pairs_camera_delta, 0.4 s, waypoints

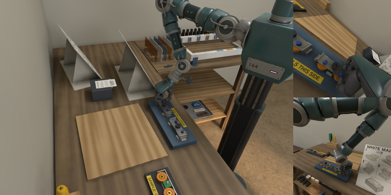R 86 24 1150, -3 79 61, -93 19 -30, 13, tips 18 28 106, 18 67 108, 6 44 69, -10 41 61, -22 40 55. Base. Camera 754, 4 -80 -60

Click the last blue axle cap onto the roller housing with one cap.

position x=+0 y=-25 z=-19 grip=-1 thumb thumb_x=+0 thumb_y=+0 thumb_z=+0 index index_x=+0 index_y=-1 index_z=+0 middle middle_x=+0 middle_y=-1 middle_z=+5 ring ring_x=+0 ring_y=+0 ring_z=+3 little little_x=+0 little_y=+0 little_z=+2 | base forward=+0 left=+0 turn_left=+0.0
